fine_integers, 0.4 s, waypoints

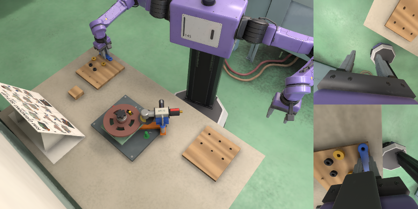R 244 -539 849, 0 0 -100, -96 27 0, 21. L 401 451 1022, 0 0 -100, 1 -100 0, 59. Base. Camera 1121 276 1965, -50 -28 -82, -43 90 -4
24443,-53909,84933,-18996,25003,36,2104,40063,45061,102158,31408,155,-29,5920,0,0,0

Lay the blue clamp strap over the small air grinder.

26522,-50234,88010,-18886,25080,14,0,40067,45072,102154,31416,257,-71,5920,-9,5,-8
